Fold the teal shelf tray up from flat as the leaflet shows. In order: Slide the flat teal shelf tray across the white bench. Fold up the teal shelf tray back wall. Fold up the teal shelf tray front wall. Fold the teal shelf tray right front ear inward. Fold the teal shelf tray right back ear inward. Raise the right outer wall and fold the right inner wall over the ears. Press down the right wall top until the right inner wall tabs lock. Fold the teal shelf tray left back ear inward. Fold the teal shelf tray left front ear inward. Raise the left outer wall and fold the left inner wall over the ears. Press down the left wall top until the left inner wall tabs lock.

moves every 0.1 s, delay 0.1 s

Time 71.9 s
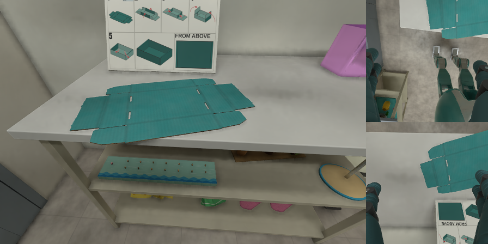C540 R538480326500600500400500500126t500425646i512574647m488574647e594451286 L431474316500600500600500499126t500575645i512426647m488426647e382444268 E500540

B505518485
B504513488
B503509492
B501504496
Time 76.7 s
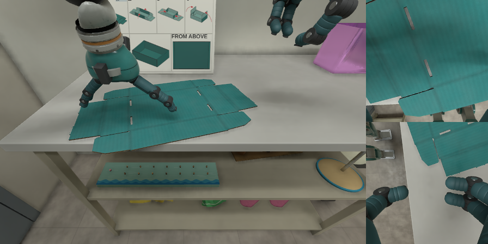C540 R542518325483598500500500600043t500469632i512529630m488529630e609461277 L467554328500598521599502488126t500601626i512398628m488397628e401482284 E500540

R500500500 L499512499
L499515499501500500500
L499515500
L499512500
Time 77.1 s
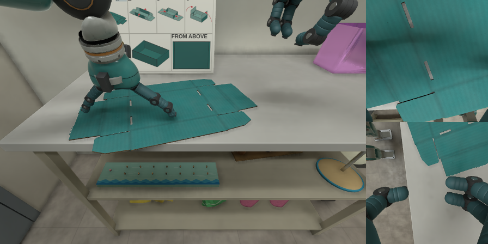C540 R542518325483598500500500600045t500468630i512531631m488531631e609461277 L466559327500598521599502488126t500601626i512398628m488397628e401484284 E500540

L500508500
L500504500
L501504499
L503504498500504501500
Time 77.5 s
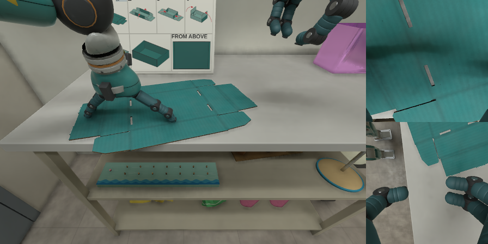C540 R543518325483598500500500600046t500468630i512531631m488531631e609461277 L466562328501598522599502488126t500602626i512398628m488397628e401486283 E500540

L506504497500509501500m500501501
L510504495499515502500
R499500501 L513504492499519502500t500501500
R497503503499500500500 L513504490500517502500m500502502
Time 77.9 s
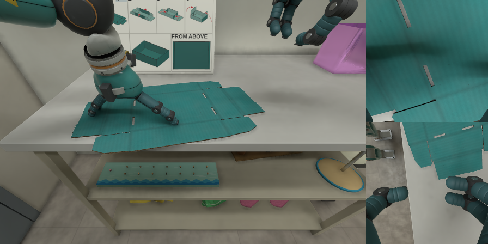C540 R543518325483598500500500600046t500468630i512531631m488531631e609461277 L469562327504598521597501476126t500602625i512398628m488396627e401486284 E500540

R493508506498500500500 L511503488500513502500m500503502
R486514512497501500500 L507504484498508502500
R480520517497501500500 L503504480496503503500m500503502
R476525520496501500500 L500504477494501504500t500499501
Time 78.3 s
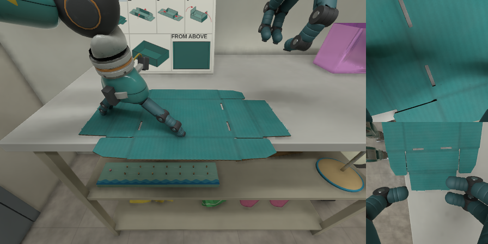C540 R539522328483598497500503600046t500468630i512531631m488531631e605463281 L474562322507598519591501459126t500603625i512397628m488398628e402486284 E500540

R474528522495501500500 L499504475492501504500t500498501
R472529523495501500500 L499505479493500504500
R471530524496501500500 L498505484496500503500m500501501
R473529523496501500500 L498504490502501502500
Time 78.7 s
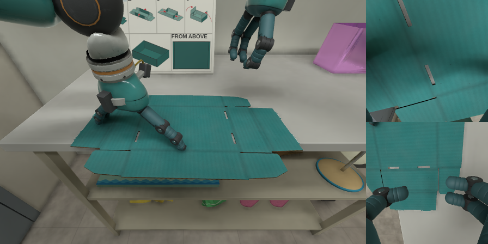C540 R528533337482598490502510599046t500468630i512531631m488531631e589471289 L474562313503599510591501458126t500603625i512398628m488398629e403486285 E500540

R475526520496501500500 L498504494509501502500t500499501
R480520516497501500500 L498504496513500501500
R486515513498501500500 L498504497513500501500
R493508508 L498504497509500501500
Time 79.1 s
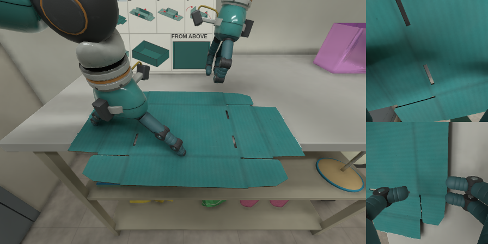C540 R517545345482597483503517598046t500468630i512531631m488531631e569478294 L474562311503598520591506459126t500602625i512397628m488397628e401486284 E500540

Lt500498501
hold
hold
R499507502499500500500 Lm500503502
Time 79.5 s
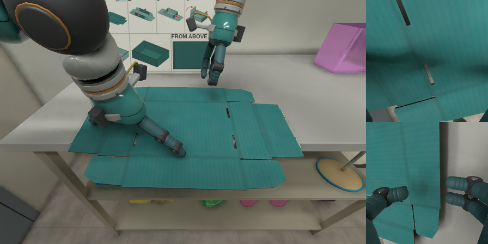C540 R515547347482597483503518598046t500468630i512531631m488531631e564479295 L474561311504596528591509459126t500602625i512397628m488397628e400487283 E500540

R499514504497499500500
R498518503
R499518501 Lt500500501
R500517500
